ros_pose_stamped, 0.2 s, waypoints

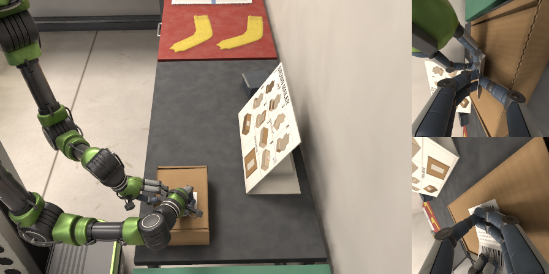R 601 -136 93, 30 59 -75, -32 -67 -67, 0, tips 0 -8 145, 12 -2 145, -12 -2 144. L 525 -128 107, 89 0 -46, -46 0 -89, 0, tips 0 5 144, 12 -6 146, -12 -6 146. Base. Camera 633 -901 1151, 2 70 -71, 100 -4 -1
right_pose: {position: {x: 0.6014, y: -0.1361, z: 0.0926}, orientation: {x: -0.911, y: 0.208, z: -0.087, w: 0.346}}
right_gripper: {position: 0.0000}
right_thumb: {thumb_x: 0.0000, thumb_y: -0.0078, thumb_z: 0.1452}
right_index: {index_x: 0.0115, index_y: -0.0015, index_z: 0.1446}
right_middle: {middle_x: -0.0115, middle_y: -0.0023, middle_z: 0.1443}
left_pose: {position: {x: 0.5247, y: -0.1285, z: 0.1071}, orientation: {x: -0.603, y: 0.603, z: -0.369, w: 0.369}}
left_gripper: {position: 0.0000}
left_thumb: {thumb_x: 0.0000, thumb_y: 0.0053, thumb_z: 0.1437}
left_index: {index_x: 0.0115, index_y: -0.0059, index_z: 0.1457}
left_middle: {middle_x: -0.0115, middle_y: -0.0060, middle_z: 0.1458}
base: {forward: 0.0000, left: 0.0000, turn_left: 0.000}

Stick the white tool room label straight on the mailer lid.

right_pose: {position: {x: 0.5927, y: -0.1331, z: 0.0817}, orientation: {x: -0.910, y: 0.209, z: -0.081, w: 0.349}}
right_gripper: {position: 0.0003}
right_thumb: {thumb_x: 0.0000, thumb_y: -0.0036, thumb_z: 0.1441}
right_index: {index_x: 0.0115, index_y: 0.0034, index_z: 0.1456}
right_middle: {middle_x: -0.0115, middle_y: 0.0021, middle_z: 0.1452}
left_pose: {position: {x: 0.5252, y: -0.1286, z: 0.1079}, orientation: {x: -0.602, y: 0.602, z: -0.372, w: 0.371}}
left_thumb: {thumb_x: 0.0000, thumb_y: -0.0119, thumb_z: 0.1345}
left_index: {index_x: 0.0115, index_y: 0.0122, index_z: 0.1363}
left_middle: {middle_x: -0.0115, middle_y: 0.0148, middle_z: 0.1339}
base: {forward: -0.0001, left: 0.0001, turn_left: 0.000}
